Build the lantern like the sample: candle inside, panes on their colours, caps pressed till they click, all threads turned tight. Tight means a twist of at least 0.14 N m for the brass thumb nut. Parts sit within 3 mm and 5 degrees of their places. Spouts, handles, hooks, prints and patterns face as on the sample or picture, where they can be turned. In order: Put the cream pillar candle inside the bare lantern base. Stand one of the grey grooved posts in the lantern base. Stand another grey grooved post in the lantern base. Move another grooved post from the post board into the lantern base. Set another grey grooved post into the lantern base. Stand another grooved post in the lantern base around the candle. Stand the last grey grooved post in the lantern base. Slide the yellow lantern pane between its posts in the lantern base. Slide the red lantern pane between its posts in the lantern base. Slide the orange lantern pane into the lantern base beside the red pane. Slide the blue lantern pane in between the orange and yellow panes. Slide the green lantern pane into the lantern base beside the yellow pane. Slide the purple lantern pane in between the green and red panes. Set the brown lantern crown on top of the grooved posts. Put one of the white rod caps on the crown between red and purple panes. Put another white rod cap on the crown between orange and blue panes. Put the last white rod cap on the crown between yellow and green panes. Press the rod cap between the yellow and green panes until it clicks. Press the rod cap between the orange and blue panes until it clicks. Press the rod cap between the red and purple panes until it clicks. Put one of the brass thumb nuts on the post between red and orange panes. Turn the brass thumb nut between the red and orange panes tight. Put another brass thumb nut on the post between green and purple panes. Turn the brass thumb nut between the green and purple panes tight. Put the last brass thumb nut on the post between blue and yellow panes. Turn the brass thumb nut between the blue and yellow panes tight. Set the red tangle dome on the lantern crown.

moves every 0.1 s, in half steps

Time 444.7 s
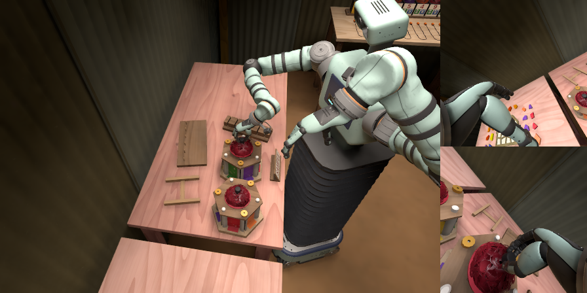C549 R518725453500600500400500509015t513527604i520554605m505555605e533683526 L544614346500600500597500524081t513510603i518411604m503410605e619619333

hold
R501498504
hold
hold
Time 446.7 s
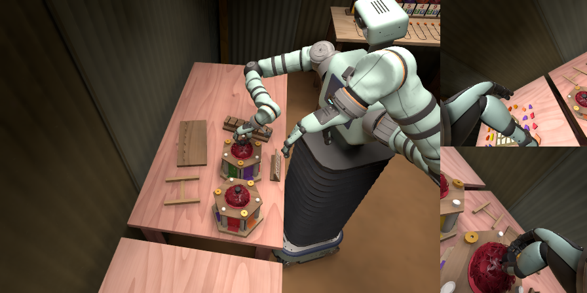C549 R518730453499600501401498510019t513524605i520555605m505556605e534686525 L544614347500600500597500524081t513510603i518411604m503410605e619619333

Rt500495500i500505500m500505500
Rt500491500i500507500m500507500
Rt500493500i500505500m500504500
Rt500496500
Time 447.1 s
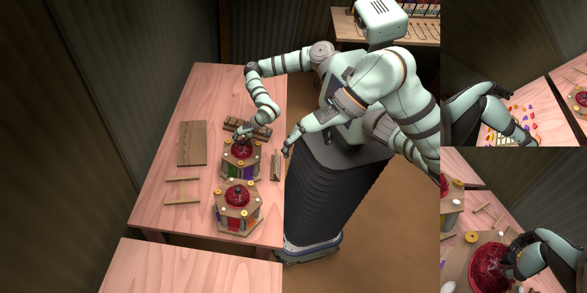C549 R518730453499600501401499510032t513517605i520562605m505562605e534686525 L544614347500600500597500524081t513510603i518411604m503410605e619619333

hold
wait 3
R502496502
R502488502
R502478502
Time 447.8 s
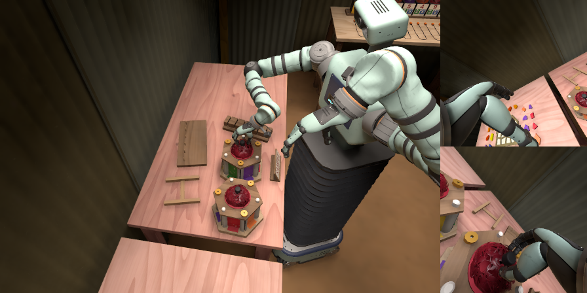C549 R518729453499600501401499510033t512516605i520562605m505562605e534686525 L544614347500600500597500524081t513510603i518411604m503410605e619619333

R503466507
R504456513t500499500i500501500m500501500
R504460521500496500500t500494500i500507500m500507500
R503472525500490500500t500488500i500512500m500512500
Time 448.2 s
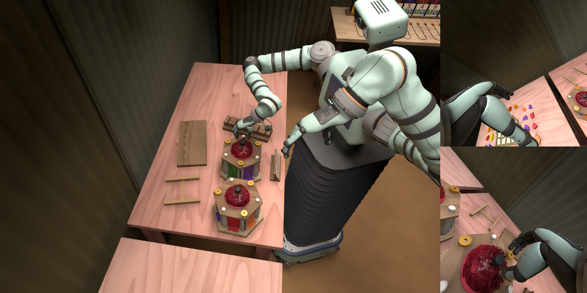C549 R519721455498600501400498509036t512515605i520564605m505564605e533680528 L544614347500600500597500524081t513510603i518411604m503410605e619619333

R506478534500482498500t500488500i500512500m500512500e513504547
R506478546500474498500
R507476558500468500500
R510474565500466500500
